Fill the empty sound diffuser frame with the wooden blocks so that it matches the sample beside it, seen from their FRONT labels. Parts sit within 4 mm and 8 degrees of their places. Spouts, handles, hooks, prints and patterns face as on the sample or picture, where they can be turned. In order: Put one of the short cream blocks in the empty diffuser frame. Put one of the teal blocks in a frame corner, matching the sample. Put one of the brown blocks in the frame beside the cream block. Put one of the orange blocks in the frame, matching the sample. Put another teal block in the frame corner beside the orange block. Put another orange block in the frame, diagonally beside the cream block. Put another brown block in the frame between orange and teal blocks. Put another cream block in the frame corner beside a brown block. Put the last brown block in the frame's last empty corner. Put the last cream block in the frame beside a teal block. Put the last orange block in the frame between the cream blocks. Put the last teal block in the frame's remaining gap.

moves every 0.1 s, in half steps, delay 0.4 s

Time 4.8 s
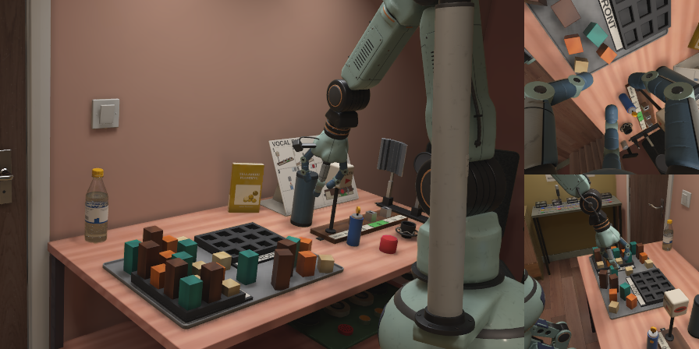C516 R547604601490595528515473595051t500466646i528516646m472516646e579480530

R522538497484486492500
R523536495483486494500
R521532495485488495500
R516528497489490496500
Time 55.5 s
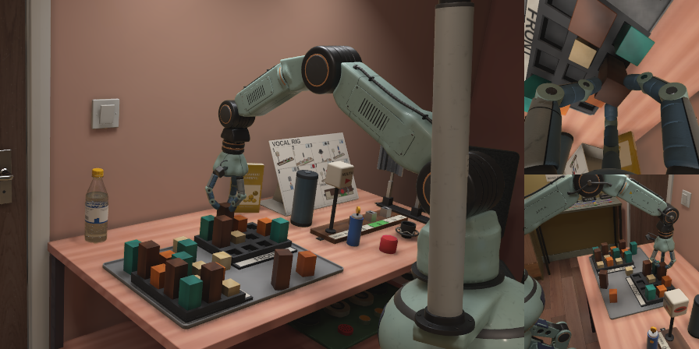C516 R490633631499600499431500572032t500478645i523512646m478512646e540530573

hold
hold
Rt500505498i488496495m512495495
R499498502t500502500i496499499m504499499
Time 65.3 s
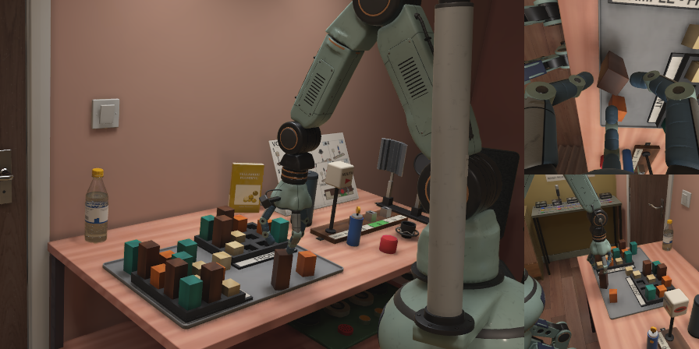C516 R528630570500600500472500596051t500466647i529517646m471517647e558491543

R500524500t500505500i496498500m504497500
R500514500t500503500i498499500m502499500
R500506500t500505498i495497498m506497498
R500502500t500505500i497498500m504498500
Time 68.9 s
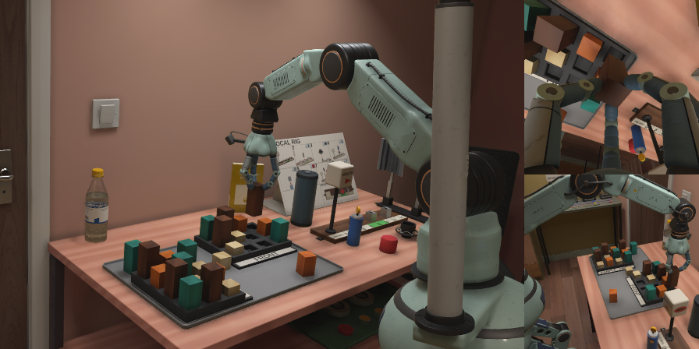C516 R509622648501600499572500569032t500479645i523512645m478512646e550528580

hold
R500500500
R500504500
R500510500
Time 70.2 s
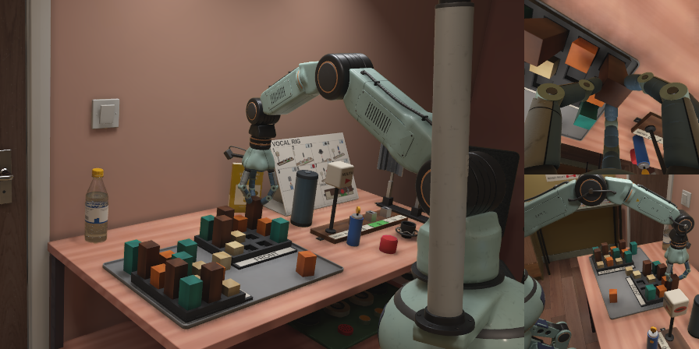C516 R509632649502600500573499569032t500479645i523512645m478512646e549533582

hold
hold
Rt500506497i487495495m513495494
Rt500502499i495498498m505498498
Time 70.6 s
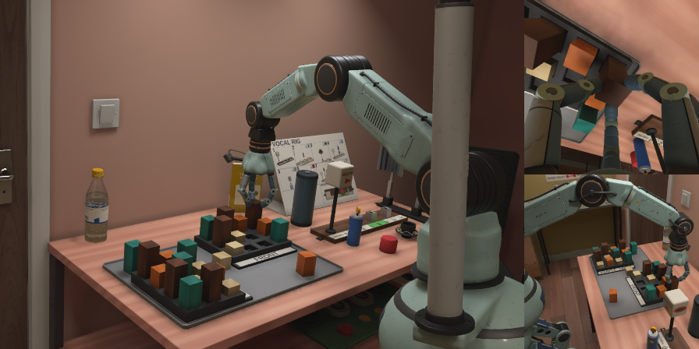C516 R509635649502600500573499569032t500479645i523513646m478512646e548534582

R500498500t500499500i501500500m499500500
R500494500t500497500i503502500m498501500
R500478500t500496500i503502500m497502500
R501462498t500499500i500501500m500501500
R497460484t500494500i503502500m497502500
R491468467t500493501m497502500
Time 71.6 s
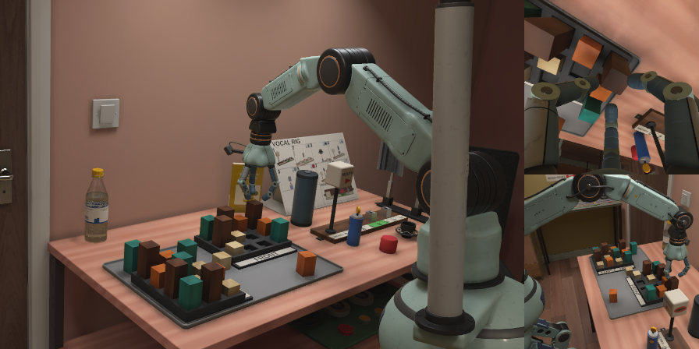C516 R508628646502600500573499569043t500472645i527515646m474514646e549530580

R474494412
R474498412498502499500
R474504412
R474510412500502500500
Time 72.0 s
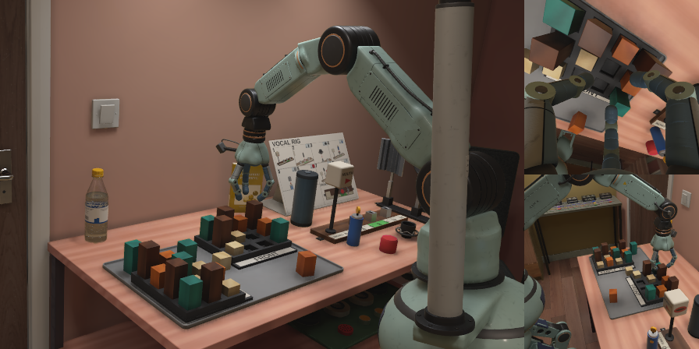C516 R503623630501600500573499568050t500467646i529516647m471516647e547518571

R474516412499504502500
R474526412
R475538421498502499500
R480550431
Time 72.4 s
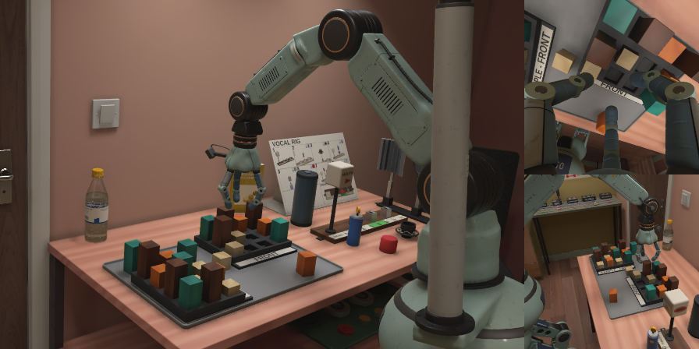C516 R498624610501600500574499567051t500467646i529516647m471517647e546510561

R486560455
R494560481
R498552495
R500540500
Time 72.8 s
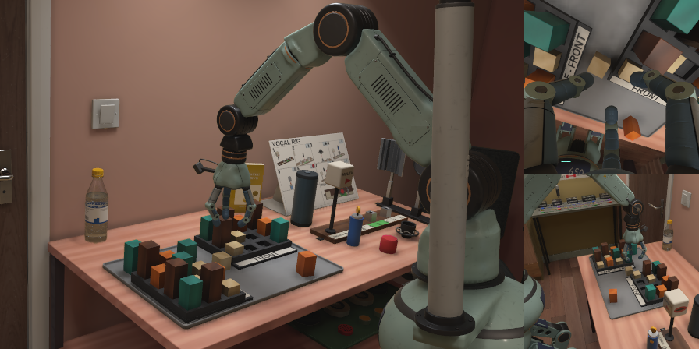C516 R492630592501600500576499565051t500467646i529516647m471517647e542508554

R500522500
hold
R500498500
hold
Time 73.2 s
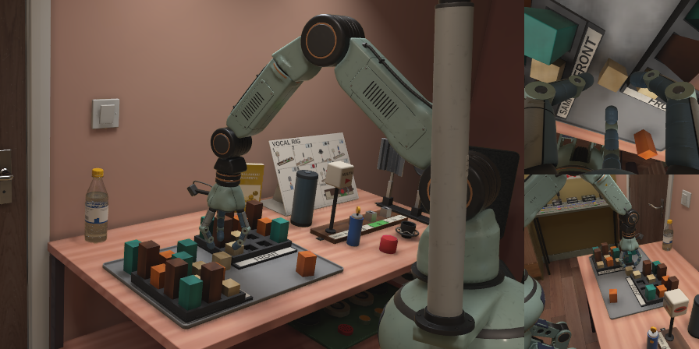C516 R491642588501600500576499565051t500467646i529516647m471517647e536514554

hold
hold
R500512500500502500500
R500526500i499500500
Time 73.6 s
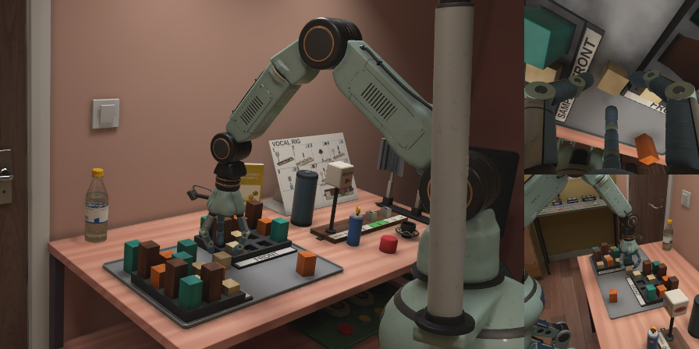C516 R491644588501600500576499565051t500467646i529516647m471517647e536515555

R500528500t500503500i494497499m505497499
R500524500t500504500i496498500m504498500
R500516500i498499500m502499500
Rt500504499i494497498m506497498
R500502500t500503500i496498500m504498500
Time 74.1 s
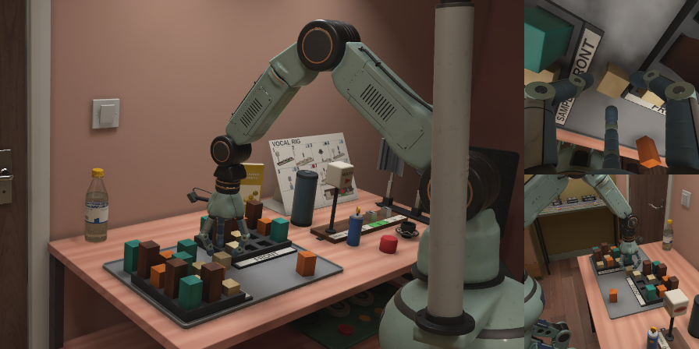C516 R491646588501600500576499565051t500467646i529517647m471517647e535517556

R500502500t500503501
Rt500503501i502501501m498502501
Rt500504500
Rt500502499i495498499m505498499
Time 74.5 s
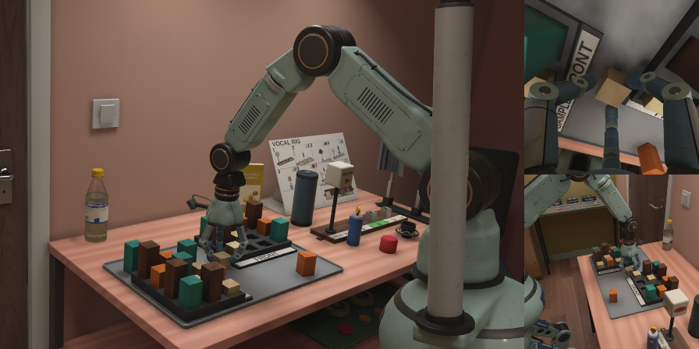C516 R491650588501600500576499565042t500471646i525514646m475514646e533519556

Rt500507497i487493496m513493496
R500496500t500511495i482490492m518489492
R500476500i483491492m517491492
R500454500
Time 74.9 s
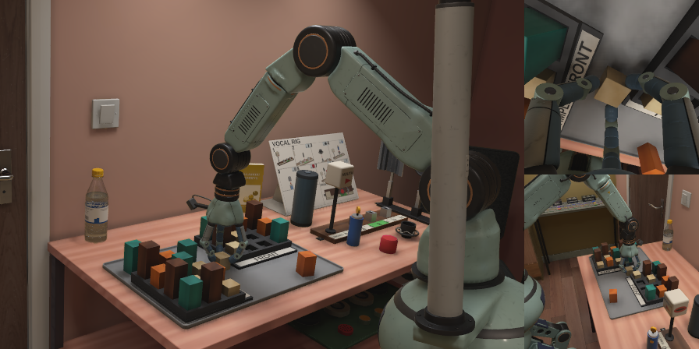C516 R491650588501600500576499565039t500476646i525514647m474515647e533519556

R503438503
R508432507i483493493
R521442524500498500500
R534456542
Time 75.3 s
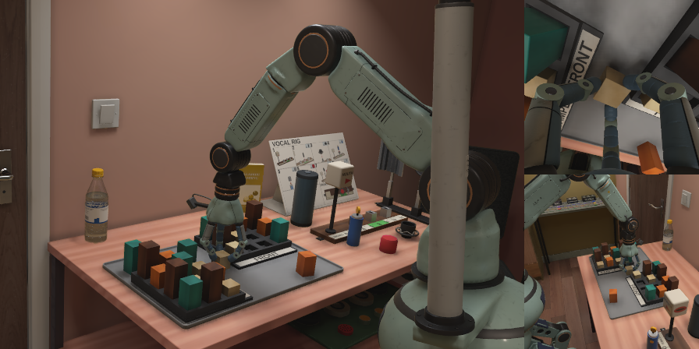C516 R491648588501600500576499565033t500478645i522511646m477512646e534518556

R544474556500498500500
R549492560
R551508561500496500500
R552518563
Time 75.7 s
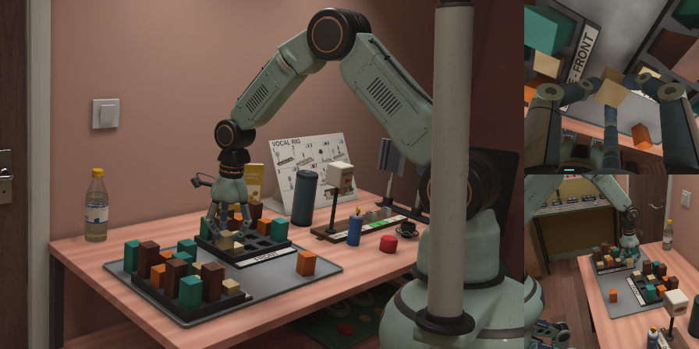C516 R493635590501600500576500565033t500478645i522511646m477512646e540510554

R550524562501498498500
R551528561501498498500
R546528557
R542528549500498500500
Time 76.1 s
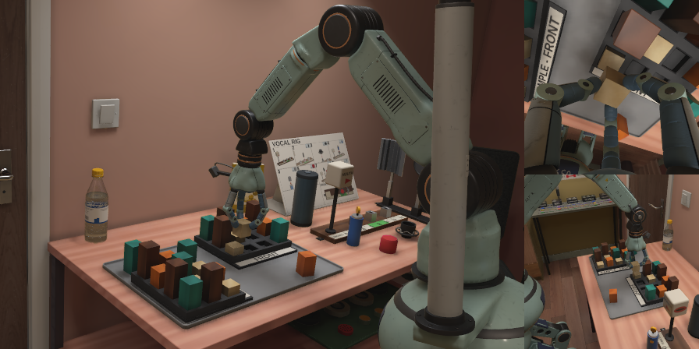C516 R503633603500600500575500567033t500478645i522511646m477512646e546508559

R525524530m517493493
R510518512
R503508503
R502502501
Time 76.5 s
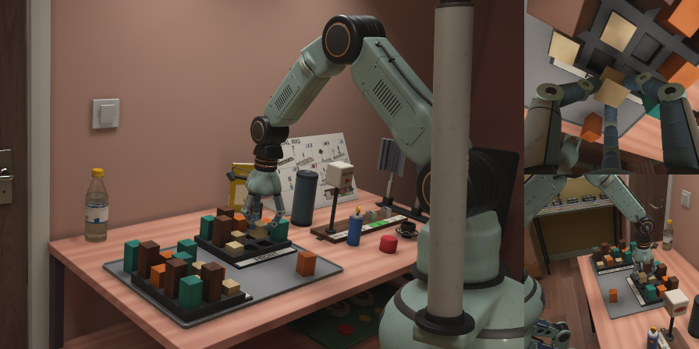C516 R514638616501600499574500568033t500478645i522511646m477512646e549513567

hold
hold
hold
R499504502503500499500
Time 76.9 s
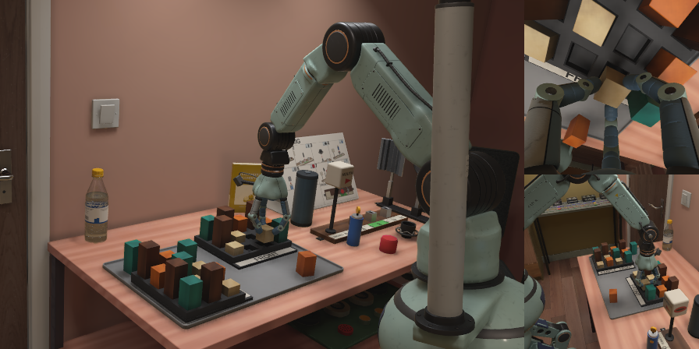C516 R518642620501600499573500568033t500478645i522511646m477512646e550516571

R499510502
R497512501
R498510499
R500510500
R500512500
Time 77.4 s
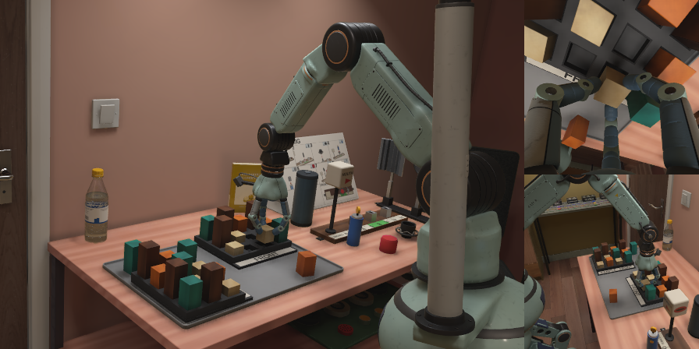C516 R518643620501600500573499568033t500478645i522511646m477512646e549516571

R500512500
R500512500
R500510500
R500510500
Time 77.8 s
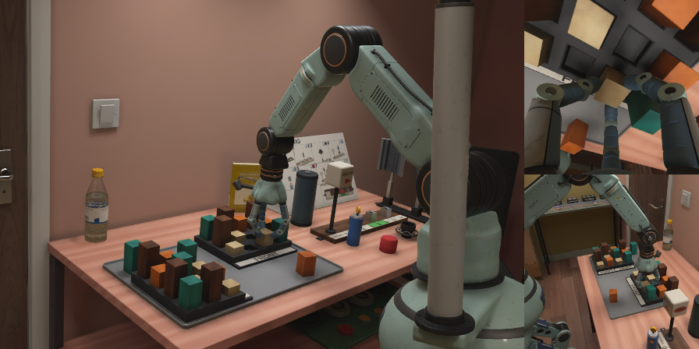C516 R518645620501600500573499568033t500478645i522511646m477512646e549518571

R500510500
hold
hold
R500498500t500508497i485494494m515494494
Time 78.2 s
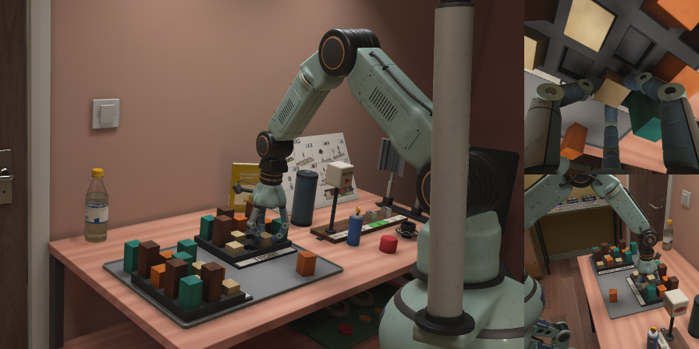C516 R518648620501600500573499568033t500478645i522511646m477512646e548520572

Rt500503499i494497498m506498498
R500498500t500499500i501500500m499500500
R500492500t500497500i502501500m498501500
R500472500t500495500i504502500m496502500
R503450499501502498500t500500499i499500500m500500499
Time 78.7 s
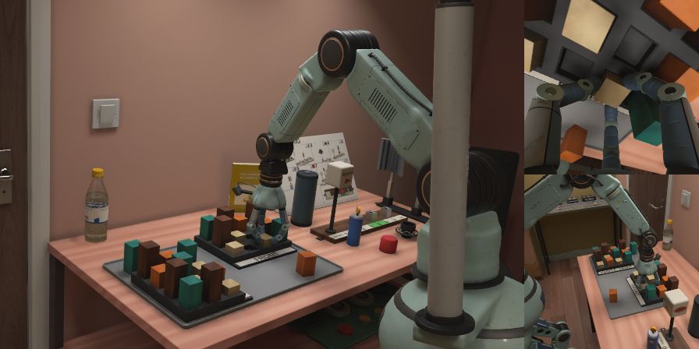C516 R518649620501600500573499568033t500478645i522511646m477512646e548520573

R510440489501504498500t500495500i504503500m496502500
R521442478500506500500t500494501i504503500m497502500
R537456462499510502500i504503500m497503501
R549472447500514500500t500496501i502502500
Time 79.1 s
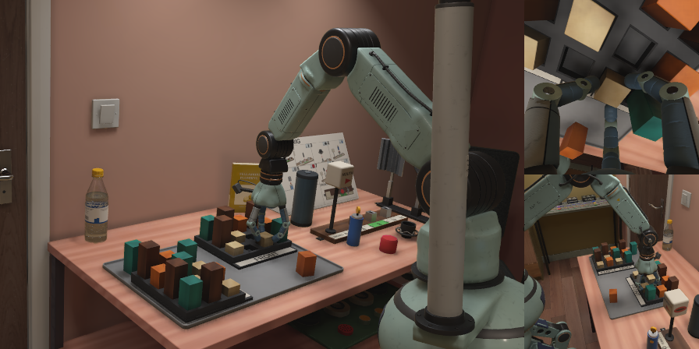C516 R518646620501600500573499568039t500474645i525512646m475513646e548519572

R553488440498516499500
R553500440498516499500i500501500
R555510441498516499500
R555518441500516500500
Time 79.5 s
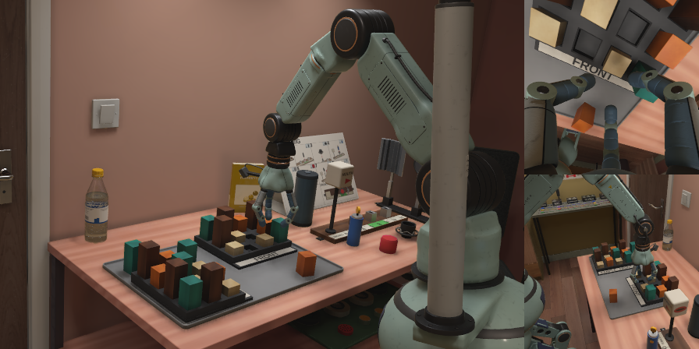C516 R522634615501600501577499564048t500469646i529515647m472515646e553508565

R551522446500516500500
R544522454498514499500
R528520470498508499500
R511516487
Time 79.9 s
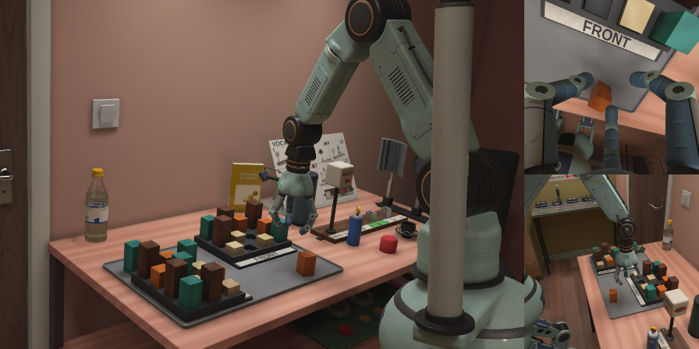C516 R534634602501600500584499555051t500467646i529516647m471516647e558500559

R503510497
hold
R500500500500502500500
hold
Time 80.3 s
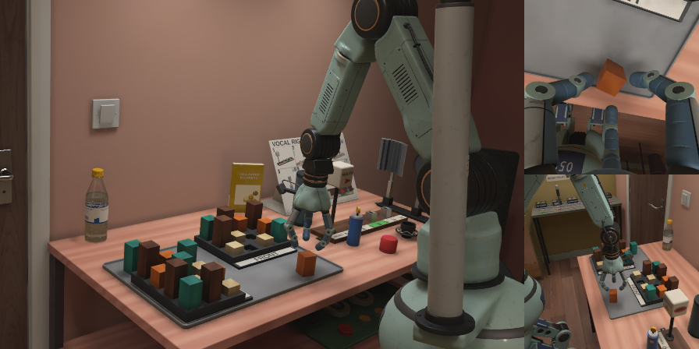C516 R543638592501600500589499546051t500467646i529516647m471516647e560498558

hold
R499512497500498500500
R499524497i499500500m501500500
R501528498500498500500t500504499i495497498m506497498
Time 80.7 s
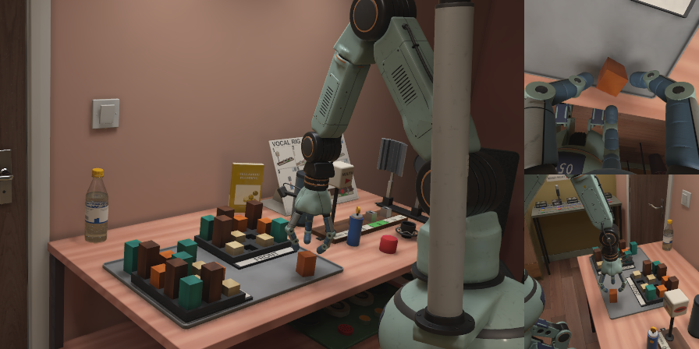C516 R543639592501600500589499546051t500467646i529516647m471516647e560498559

R500524500t500504500i496498500m504498500
R500514500i498499500m501499500
R500506500t500504499i495497499m505497499
R500502500t500504500i497498500m503498500
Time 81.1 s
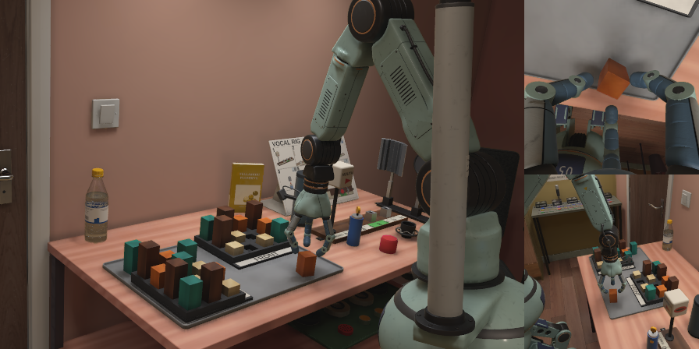C516 R543643592501600500589499546050t500467646i529516647m472516647e558501561

R500502500i497498501m503498501
Rt500503501i502502501m499501501
Rt500504500
Rt500502499i495498498m505498498
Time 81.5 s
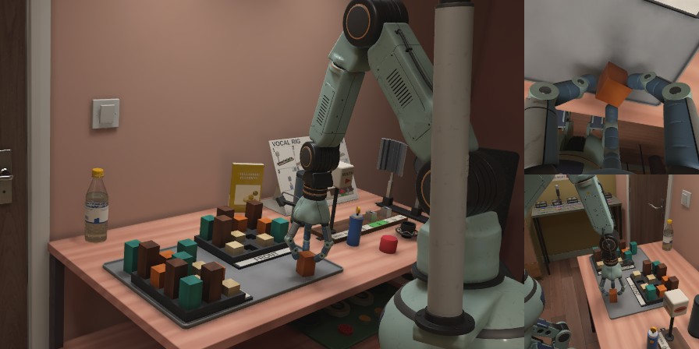C516 R543645592501600500588499547042t500471646i525514646m475514646e557502562

Rt500507497i487493495m513493495
R500498500t500510495i481489492m518490492
R500486500t500511496m518491493
R497474501t500510496i483492493
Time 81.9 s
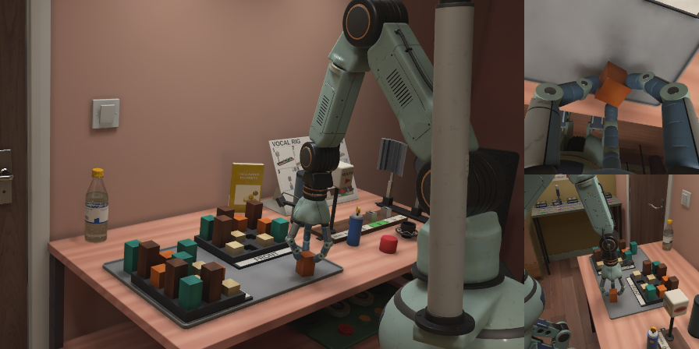C516 R543646592501600500588499547038t500476646i525514647m475514647e557503562

R487468508500498500500
R471464515500494500500m517493492
R450464527500488500500
R432466535500484500500
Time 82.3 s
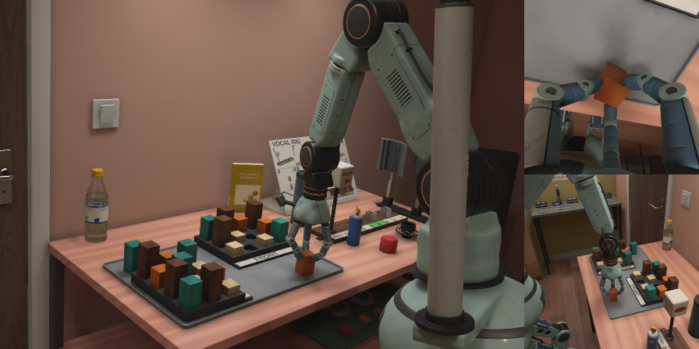C516 R543644592501600500588499547032t500478645i523512646m478511646e558502561

R424472541500484500500
R423476543499484502500
R424486541499484502500
R426496540500484500500
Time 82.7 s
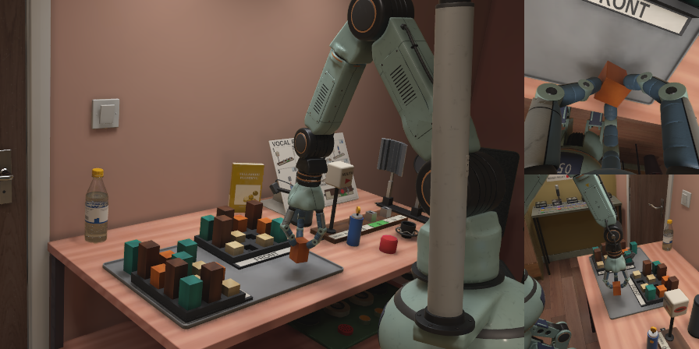C516 R537637595501600500586499551032t500478645i523512646m478511646e558499558

R432510535500484500500
R442522530499488502500
R461526520499492502500
R481524510
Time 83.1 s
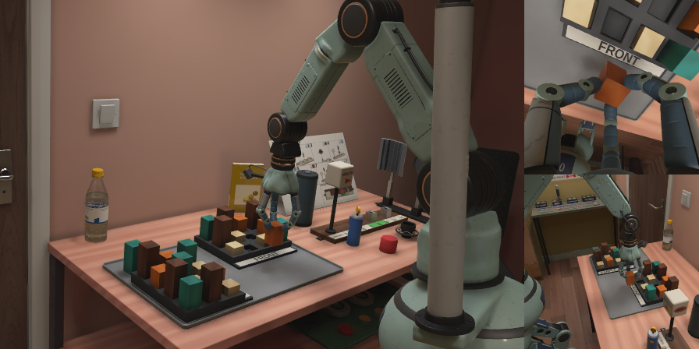C516 R521632604501600500579500561032t500478645i523512646m478511646e553503559

R497514503502498501500
R500506500
Ri482493492
hold
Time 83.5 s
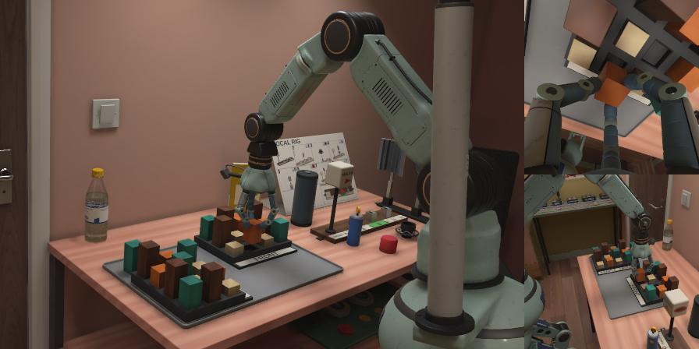C516 R508636611501600499573500569032t500478645i523512646m478511646e546513564

hold
R502504501500502500500
R502508501501502498500
R502510501503502499500
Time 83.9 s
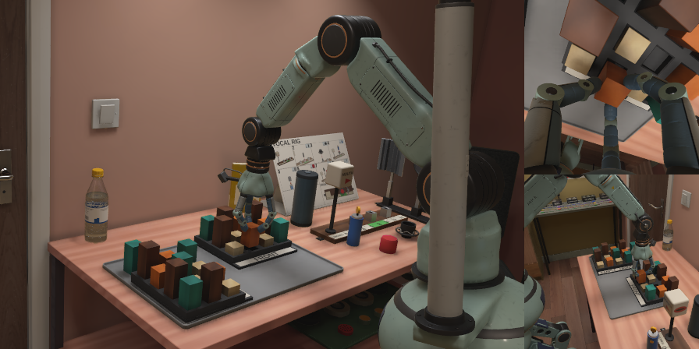C516 R508638611501600500572500569032t500478645i523512646m478511646e546513564

R500512500
R501512498
R500512500
R500510500
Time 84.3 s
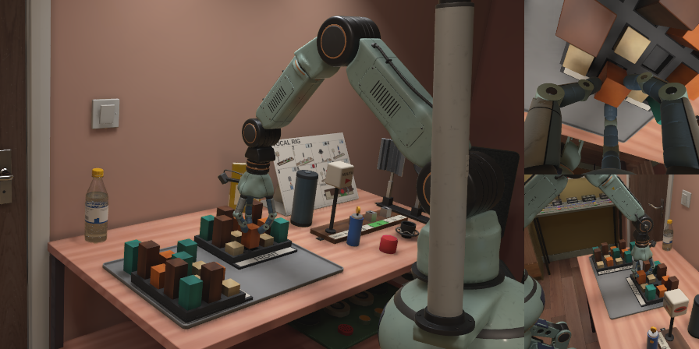C516 R508639611501600500573499568032t500478645i523512646m478511646e546514565

R500510500
R500510500
R500512500
R500510500
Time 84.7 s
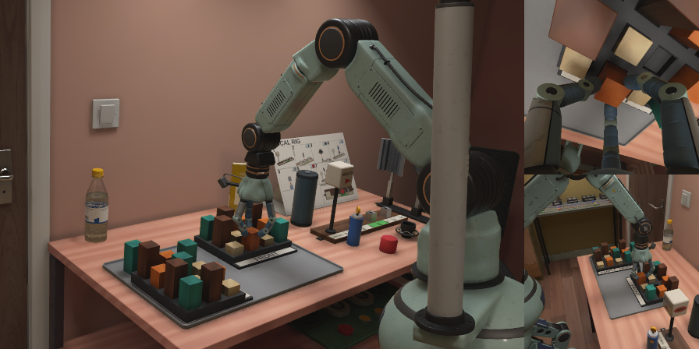C516 R508642611501600501573498568032t500478645i523512646m478511646e545515565

hold
hold
R500500500t500507497i485495494m514495494
R500498500t500503499i494498498m506498498
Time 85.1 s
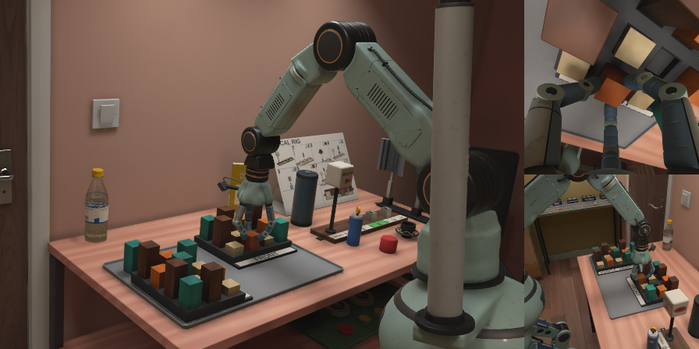C516 R508644611501600501573498568032t500478645i523512646m478511646e544517566

Rt500499500i501500500m499500500
R500494500t500497500i503501500m498501500
R500474500t500495500i504502500m496502500
R496454499t500499500i500501500m500500499
R484442490t500494500i504503500m496503500
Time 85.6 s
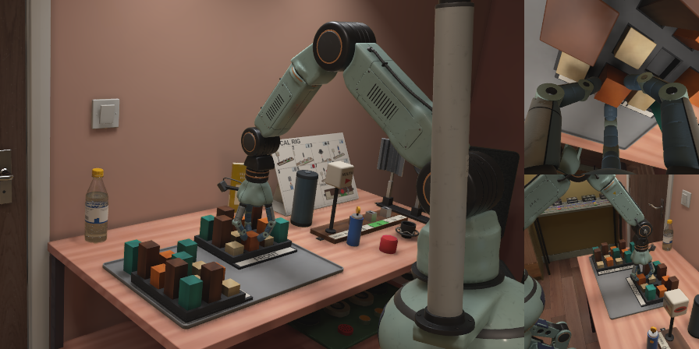C516 R508644611501600501573498568034t500477645i524512646m477512646e544516566

R468442482t500494501i503502500m496503500
R443448469498498499500t500494501i503502500
R426460457m498502500
R416472451498498499500t500498500i500501500
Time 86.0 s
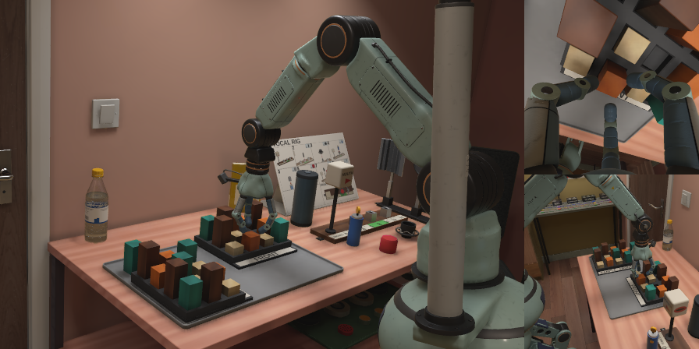C516 R507637611501600501573498568040t500474645i526514646m475513646e546513564

R414482450500498500500m500501500
R414492450499498502500t500499500
R416498451499498502500
R416506451
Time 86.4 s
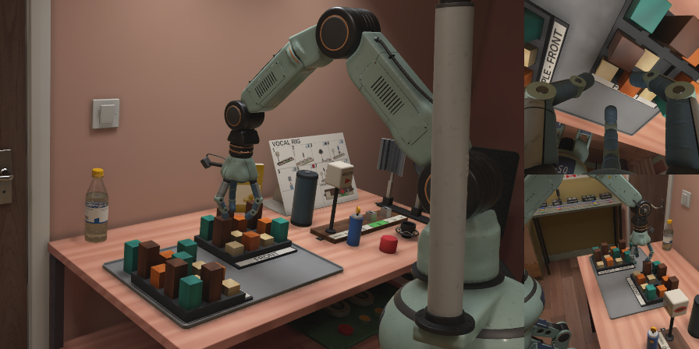C516 R494627603502600501573498569050t500468646i529516646m471516646e544509558

R416510451499496502500
R414512450
R414514450
R418516451500498500500
